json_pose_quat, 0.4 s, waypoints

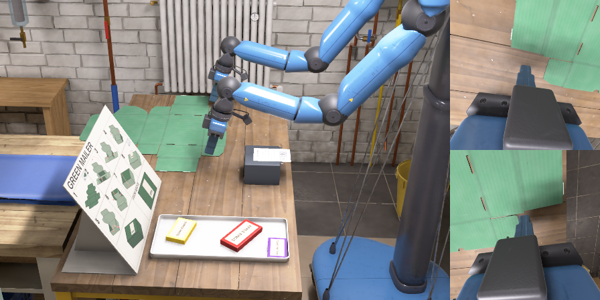R 648 -324 34, 30 -1 -95, -6 -100 -1, 0. L 660 121 63, 27 -1 -96, -6 -100 -1, 0. Base. Camera 640 1734 1008, -2 -86 -51, -100 2 0
{"right": {"position": [0.648, -0.324, 0.034], "rotation": [0.002, 0.988, -0.032, 0.151], "gripper": 0.000}, "left": {"position": [0.660, 0.121, 0.063], "rotation": [0.001, 0.990, -0.031, 0.136], "gripper": 0.000}, "base": [0.000, 0.000, 0.000]}

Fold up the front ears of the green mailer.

{"right": {"position": [0.651, -0.327, 0.019], "rotation": [0.005, 0.987, -0.033, 0.156]}, "left": {"position": [0.678, 0.081, 0.021], "rotation": [0.006, 0.987, -0.034, 0.155]}}
